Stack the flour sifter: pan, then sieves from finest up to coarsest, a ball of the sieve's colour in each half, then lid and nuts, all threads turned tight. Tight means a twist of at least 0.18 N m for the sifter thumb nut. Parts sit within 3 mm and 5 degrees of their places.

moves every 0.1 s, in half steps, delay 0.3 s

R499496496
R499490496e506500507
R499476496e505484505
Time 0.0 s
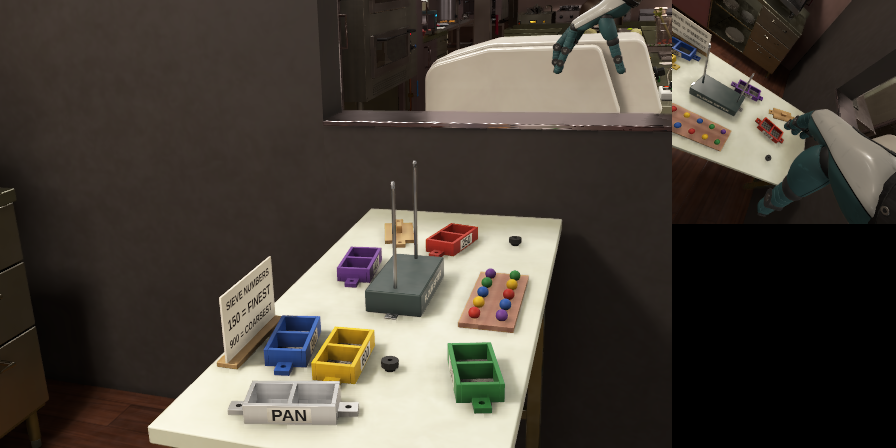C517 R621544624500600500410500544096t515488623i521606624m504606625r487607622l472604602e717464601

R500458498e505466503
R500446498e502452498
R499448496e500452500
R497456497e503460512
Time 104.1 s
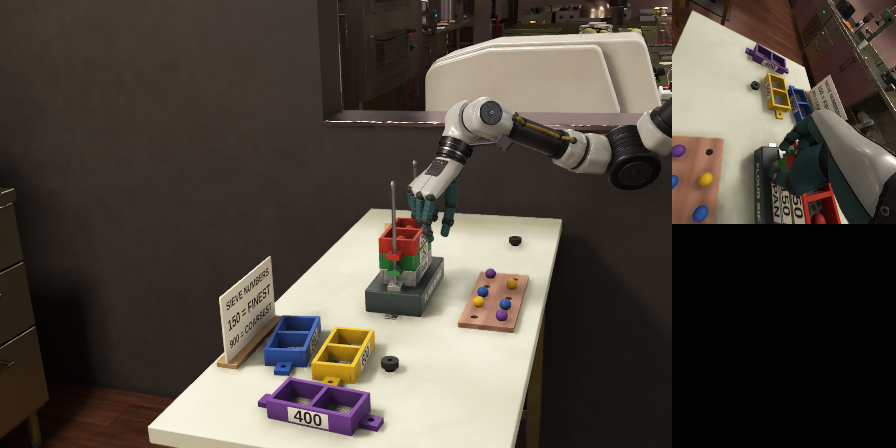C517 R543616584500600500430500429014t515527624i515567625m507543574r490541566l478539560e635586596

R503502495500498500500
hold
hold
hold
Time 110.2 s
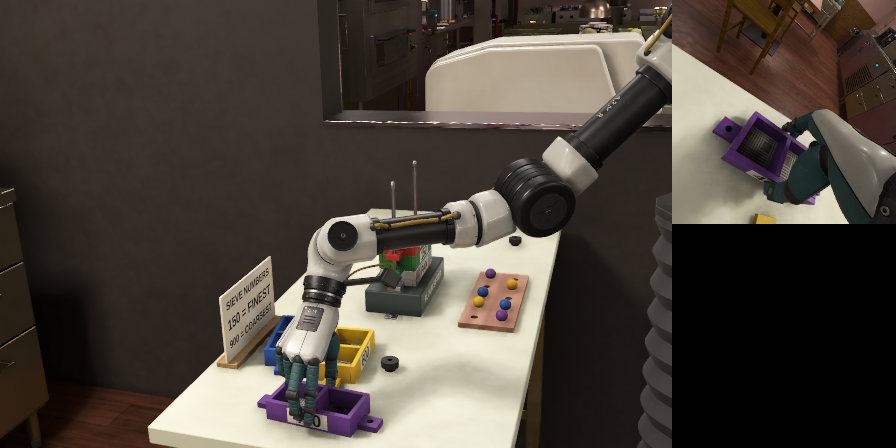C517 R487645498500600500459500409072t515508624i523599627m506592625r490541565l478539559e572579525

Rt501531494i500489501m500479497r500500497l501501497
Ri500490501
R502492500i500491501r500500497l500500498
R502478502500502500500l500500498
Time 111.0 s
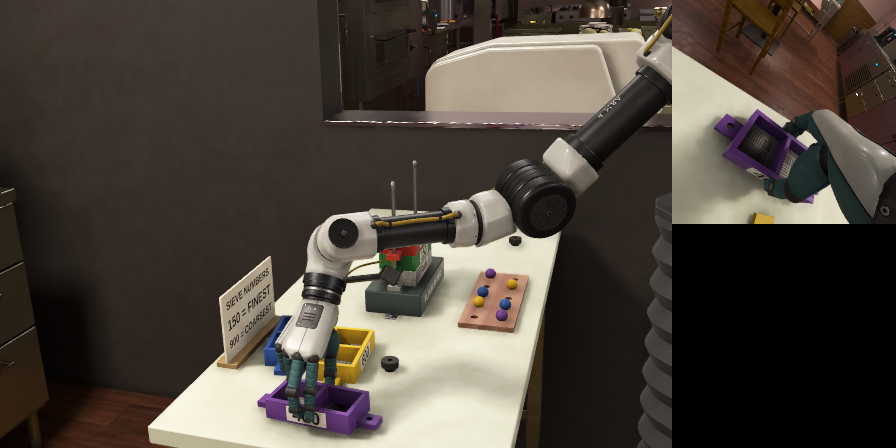C517 R487642499500600500458500409067t516511625i523594627m506592625r490541559l479540553e573580527

R484402567500534500500
R483404571500538500500t500531493r500501499l500501499
R483406571500540500500
R484410569500542500500
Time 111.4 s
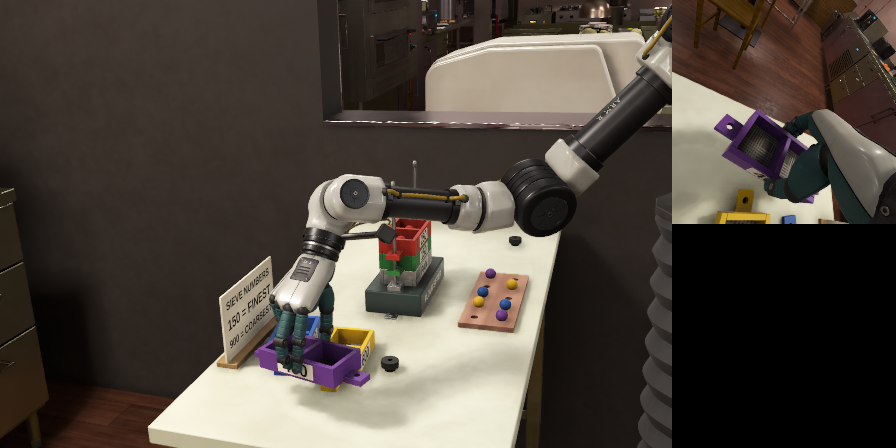C517 R484624510499600500441500419067t516511625i523594627m506592625r490542557l478541551e576581537

R483412571500542500500
R483416573500542500500
R482414576500542500500
R482412578500542500500
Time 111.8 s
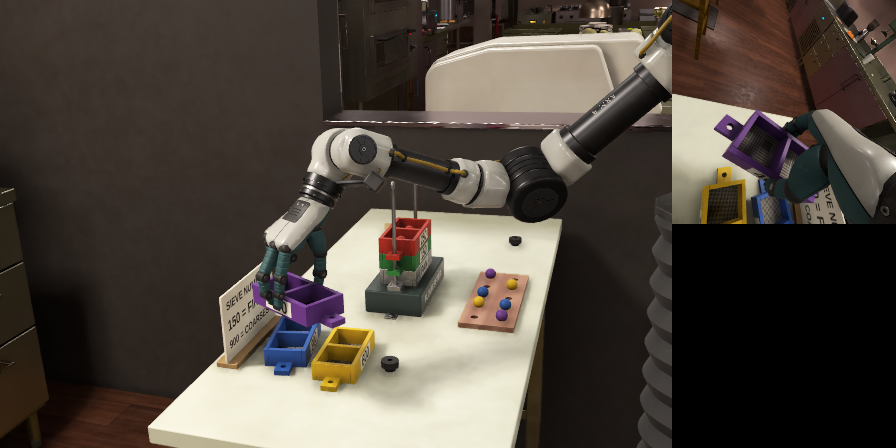C517 R480607524500600500421500439067t515511624i523594627m506593625r490542556l478542551e575578547

R483412580500540500500
R481414580500536500500
R482420576500530500500
R487434560500522500500
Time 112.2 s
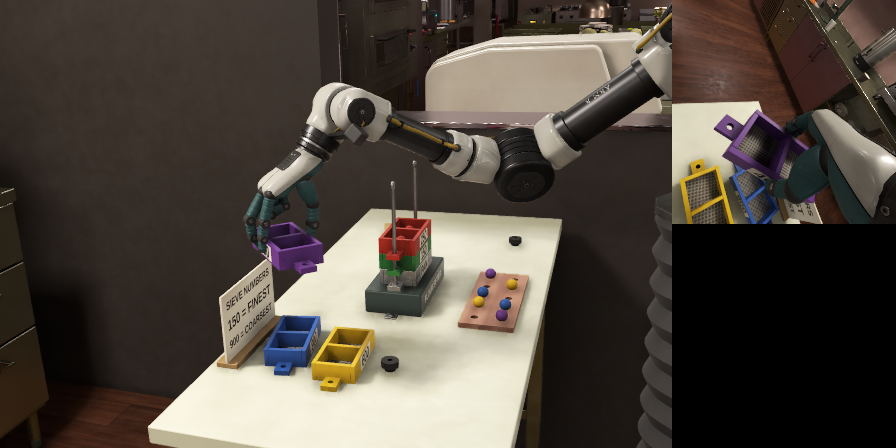C517 R476590540500600500406500465067t515511624i523594627m506593625r490542556l478542551e572571556

R493454541500514500500
R498474517
hold
R504496499502500502500
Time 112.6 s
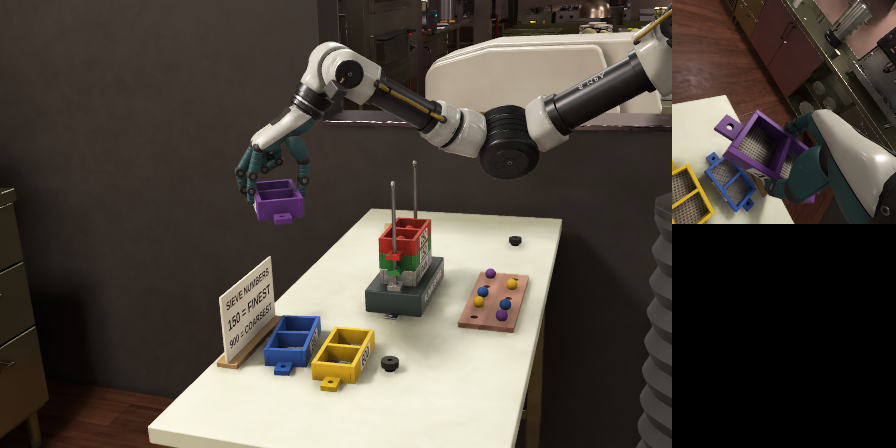C517 R473578553500600499402500481067t515511624i523594627m506593625r490542556l478542551e569564560

hold
hold
hold
B500502495
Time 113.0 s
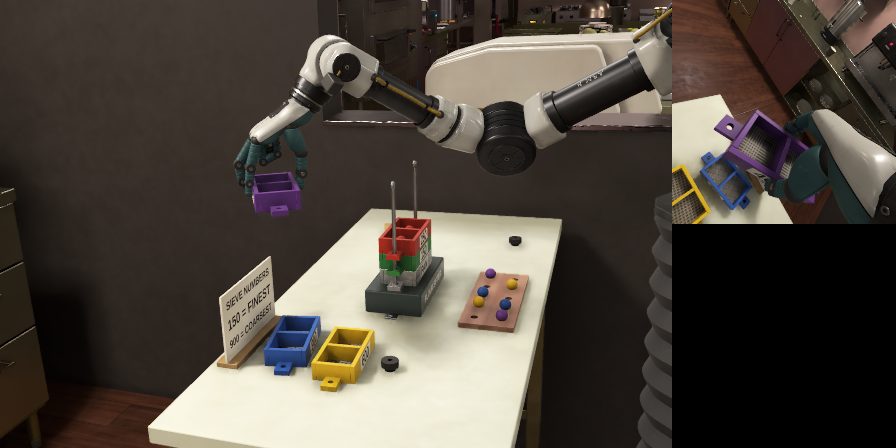C517 R472577554500600500402500482067t515511624i523594627m506593625r490542556l478542551e568563560

R503494497 B501505484
B503510469
B504514456
B504518445
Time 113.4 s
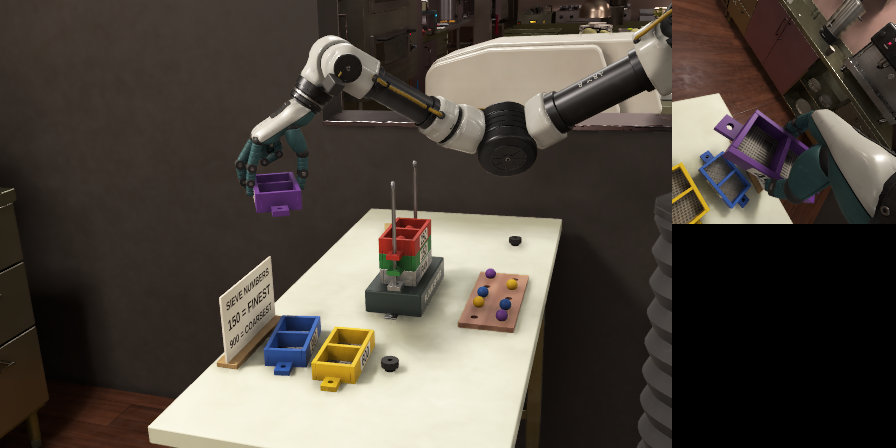C517 R474577557500600500401500484067t515511624i523594627m506593625r490542556l478542551e570563560

B505521436
B506523430
B506523428
Rt500530494r499501500 B506523428
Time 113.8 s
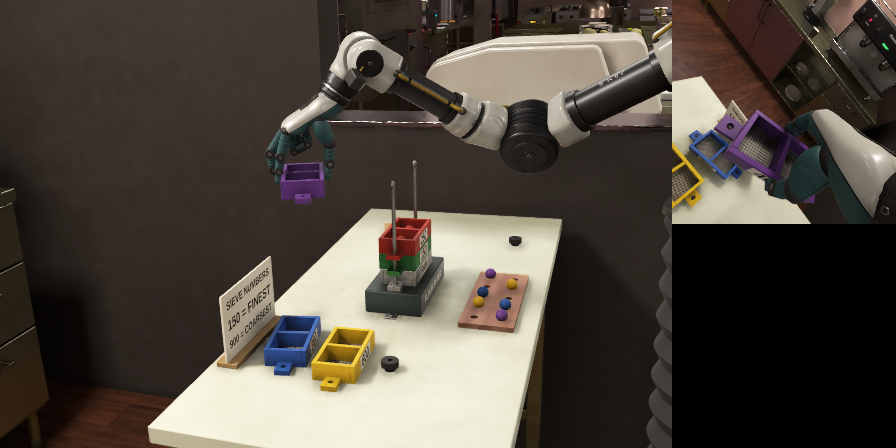C517 R489577576500600500400500500067t515511624i523594627m506593625r490542556l478542551e584563565

B506521433
B505519440
B504517448
B503513460
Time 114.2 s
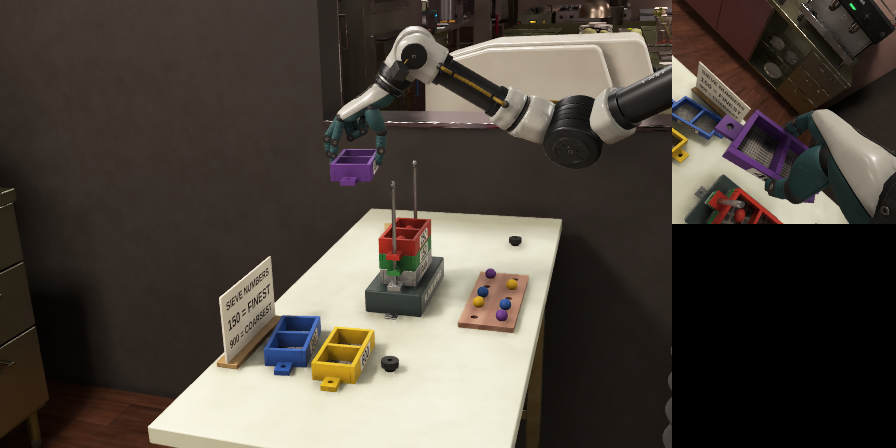C517 R513577599500600500402499521067t515511624i523594627m506593625r490543556l478542551e604563567

B502508475
B501503489
hold
R502496500
